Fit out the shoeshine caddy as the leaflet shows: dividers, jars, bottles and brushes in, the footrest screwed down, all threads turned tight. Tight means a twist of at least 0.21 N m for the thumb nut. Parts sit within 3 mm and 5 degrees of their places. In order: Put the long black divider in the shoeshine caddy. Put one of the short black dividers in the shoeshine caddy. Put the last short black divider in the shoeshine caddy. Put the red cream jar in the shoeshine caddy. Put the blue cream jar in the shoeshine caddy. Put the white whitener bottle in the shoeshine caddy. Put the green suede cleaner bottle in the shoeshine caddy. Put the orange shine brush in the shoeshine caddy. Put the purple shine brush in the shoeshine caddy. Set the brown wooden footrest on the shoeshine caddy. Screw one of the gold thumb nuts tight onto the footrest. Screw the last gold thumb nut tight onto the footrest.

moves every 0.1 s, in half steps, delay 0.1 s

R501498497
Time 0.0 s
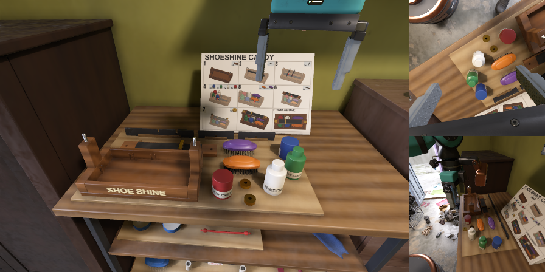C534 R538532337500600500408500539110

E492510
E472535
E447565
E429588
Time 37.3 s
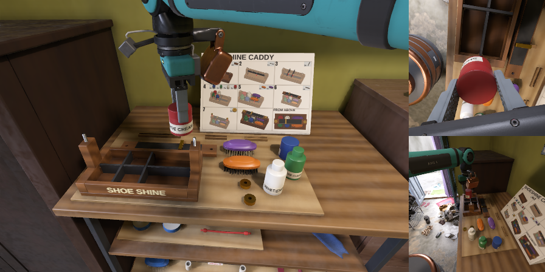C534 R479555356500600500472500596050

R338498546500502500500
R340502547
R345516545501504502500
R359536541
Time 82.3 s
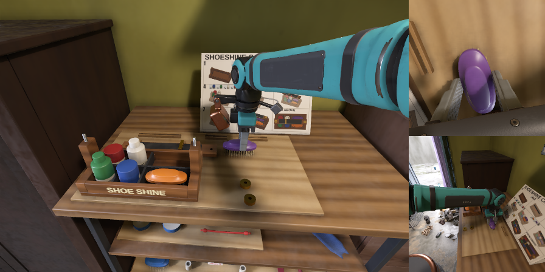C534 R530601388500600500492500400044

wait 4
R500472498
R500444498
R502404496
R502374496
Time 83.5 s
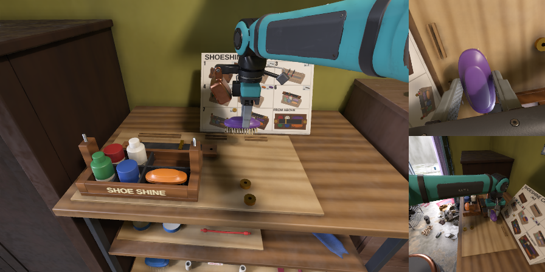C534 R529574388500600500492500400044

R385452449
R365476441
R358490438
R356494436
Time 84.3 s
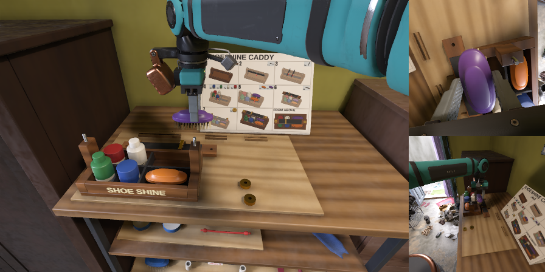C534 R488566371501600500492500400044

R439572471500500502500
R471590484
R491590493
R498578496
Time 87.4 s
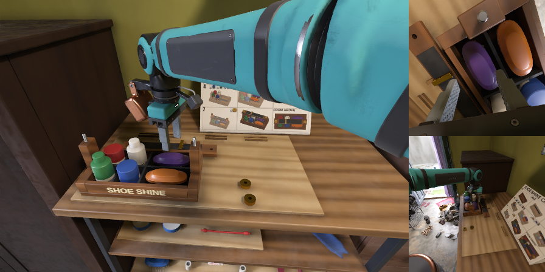C534 R477584369500600500459500409054

R492506527500622500500
R491508528500624500500
R491508528502622501500
R492510530502622501500
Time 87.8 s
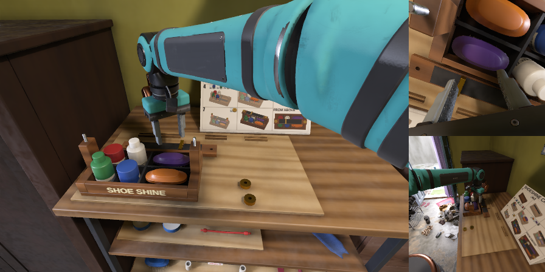C534 R475585374500600500407500464058

R493508529500622500500
R493508527500624500500
R492510529500624500500
R493510529500624500500
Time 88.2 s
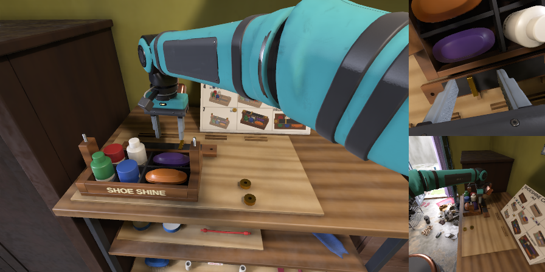C534 R474587379500600500403500524058

R492508527500622500500
R493508529500622500500
R491514528500622500500
R491518528500620500500
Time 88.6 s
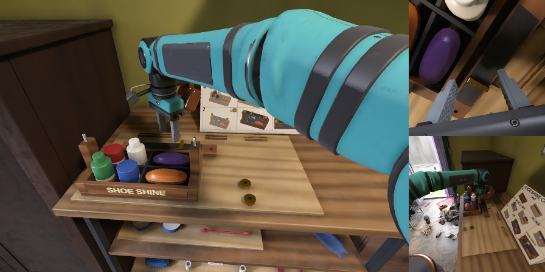C534 R472589384500600500448500585058

R493528523500604500500
R495538517500578500500
R497536510500548500500
R498522504500524500500
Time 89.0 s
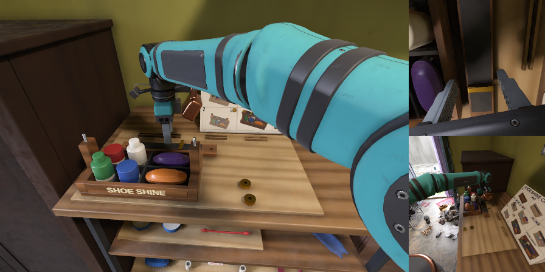C534 R471594388500600500501500600058

R500510500
hold
hold
hold
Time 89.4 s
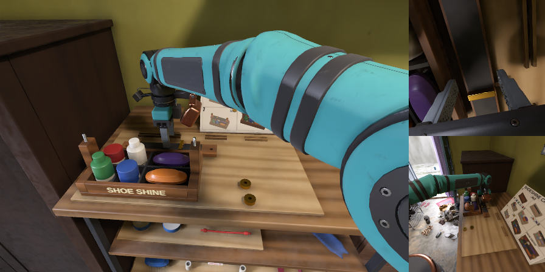C534 R471597389500600500508500600058

R500518498
R500538498502502500500
R500550498
R500546498
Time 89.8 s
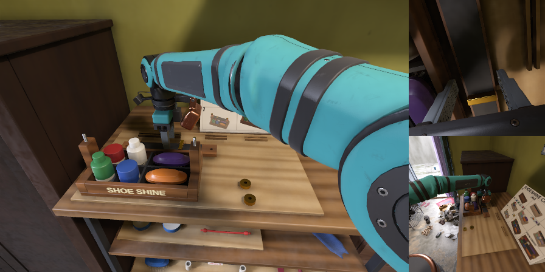C534 R470601389500600500508500600058

R502530498500500500500
R502514498
hold
R502498496500500500460
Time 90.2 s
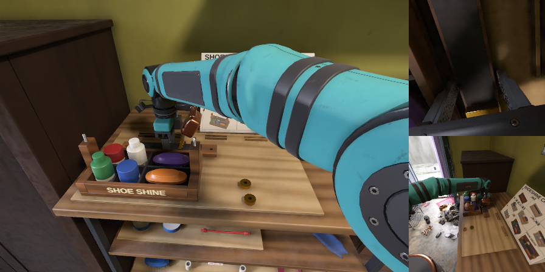C534 R471606389500600500509500600058

R500498498500500500460
R500498498500500500460
R500498498500500500490
R500498498500500500490
R502498498500500500490
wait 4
R500468498
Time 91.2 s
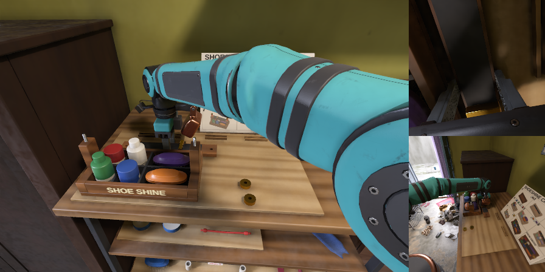C534 R471606389500600500509500600051

R500436498
R500390498
R500358496
R500340496500492500500
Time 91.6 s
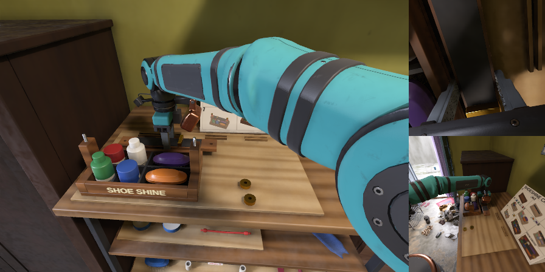C534 R470599389500600500509500600051

R497338494500480500500
R493358489500448500500
R489388482500414500500
R484430478500390500500
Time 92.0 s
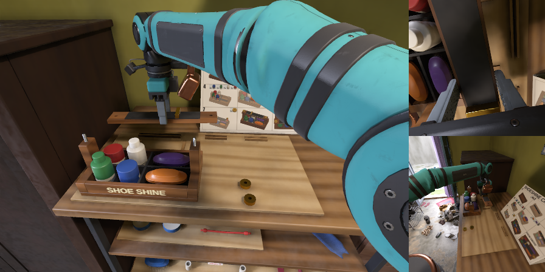C534 R470571388500600500492500600051

R483464477500378500500
R484484478500374500500
R483492477502372501500
R483494476502372501500
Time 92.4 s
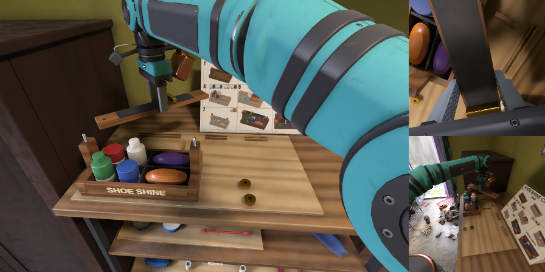C534 R467565385500600500430501572051

R482494476501372502500
R482496476500372500500
R483496476500372500500
R482496477500372500500
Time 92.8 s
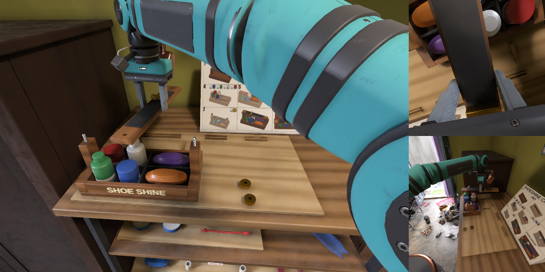C534 R464565382500600500401500516051

R483496476500372500500
R483496476500370500500
R481496477500370500500
R484498477500372500500
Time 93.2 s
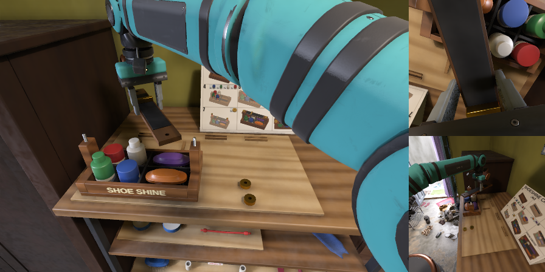C534 R461565378500600500422500438051

R483502478500378500500
R486512481500398500500
R490518485500422500500
R495516491500452500500
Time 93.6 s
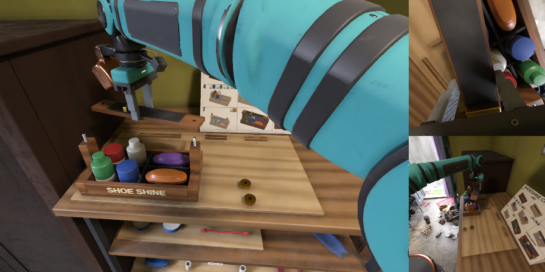C534 R458567375500600500476500403051

hold
hold
hold
hold
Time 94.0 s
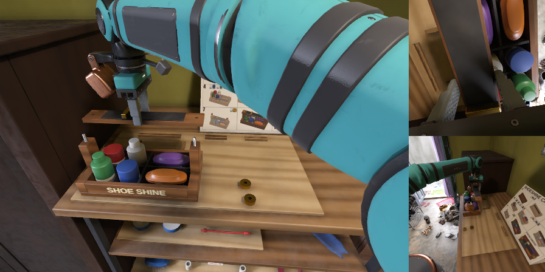C534 R457569375500600500491500400051

hold
R500496478
R498498458
R497498440
R496498432
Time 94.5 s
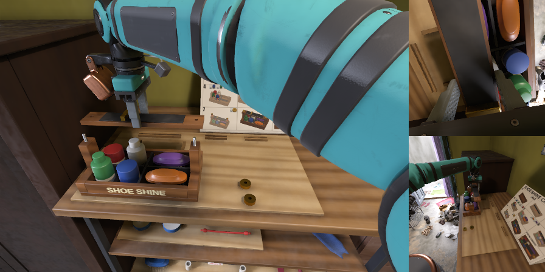C534 R457569371500600500491500400051

R496500434
R499498442
R498500460
R500500478
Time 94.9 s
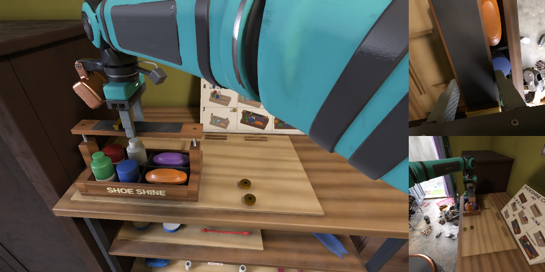C534 R456569360500600501491501400051

R499506490
R502512496
R502514496
R502512498
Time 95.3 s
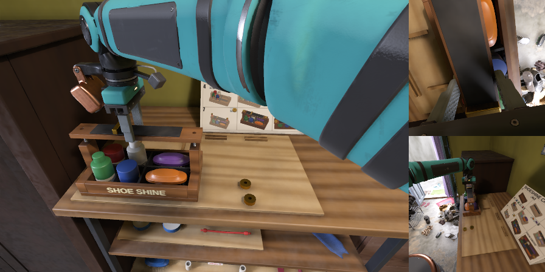C534 R456572359500600500491500400051

R502506498
hold
hold
hold
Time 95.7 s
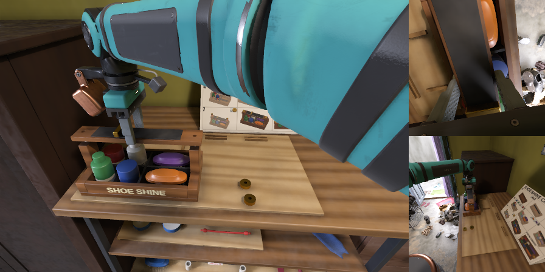C534 R456573359500600500491500400051

R500506498
R500514498
R500522498
R502522496
hold
